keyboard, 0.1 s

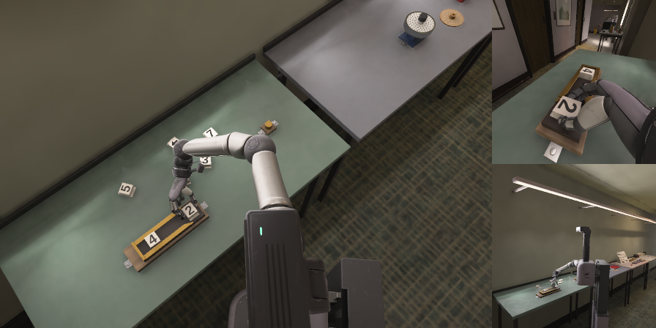R -189 1259 443, 45 71 -54, -76 0 -64, 33, tips 13 16 104, 20 62 105, 5 62 105, -8 35 47. Base. Camera 1311, 0 90 44, 100 0 0

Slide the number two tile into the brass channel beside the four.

> a6 s5 x15
